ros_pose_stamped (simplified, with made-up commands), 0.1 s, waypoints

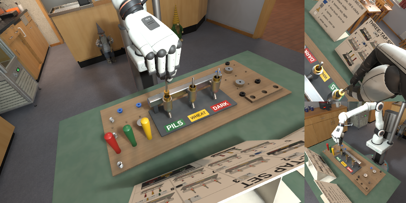R 651 -114 236, 0 0 -100, 94 35 0, 0, tips 22 55 177, 23 80 178, 9 62 95, -15 59 84, -31 58 76. Base. Camera 1019 -262 518, -69 16 -70, 36 92 -14
pose: {position: {x: 0.6511, y: -0.1135, z: 0.2363}, orientation: {x: -0.569, y: -0.823, z: -0.001, w: 0.001}}
gripper: {position: 0.0000}
thumb: {thumb_x: 0.0217, thumb_y: 0.0550, thumb_z: 0.1766}
index: {index_x: 0.0227, index_y: 0.0797, index_z: 0.1783}
middle: {middle_x: 0.0090, middle_y: 0.0623, middle_z: 0.0945}
ring: {ring_x: -0.0145, ring_y: 0.0593, ring_z: 0.0839}
little: {little_x: -0.0307, little_y: 0.0580, little_z: 0.0760}
base: {forward: 0.0000, left: 0.0000, turn_left: 0.000}

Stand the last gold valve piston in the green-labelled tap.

pose: {position: {x: 0.6514, y: -0.1129, z: 0.2244}, orientation: {x: -0.566, y: -0.824, z: 0.000, w: 0.000}}
thumb: {thumb_x: 0.0231, thumb_y: 0.0612, thumb_z: 0.1748}
index: {index_x: 0.0237, index_y: 0.0742, index_z: 0.1762}
middle: {middle_x: 0.0089, middle_y: 0.0622, middle_z: 0.0951}
ring: {ring_x: -0.0148, ring_y: 0.0596, ring_z: 0.0835}
little: {little_x: -0.0297, little_y: 0.0571, little_z: 0.0765}
base: {forward: 0.0000, left: 0.0008, turn_left: 0.000}
